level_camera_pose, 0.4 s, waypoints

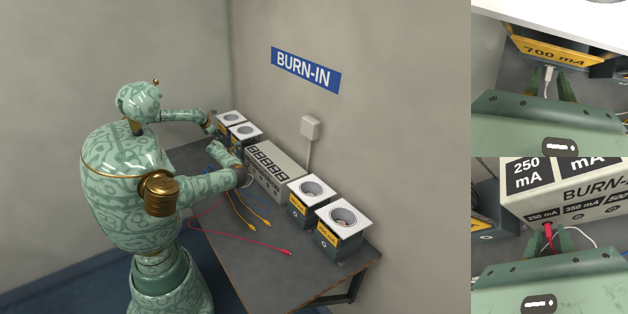R -3 894 1162, 63 70 35, 46 2 -89, 32. L -149 895 1453, 48 84 27, 48 1 -88, 32. Base. Camera 960, -3 59 81, 100 5 0
R499723540563570535546502411032 L463724613548584527548501412032 B500500500

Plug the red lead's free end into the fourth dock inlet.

R507716504562574525535502406032 L459717601531584546583500444032
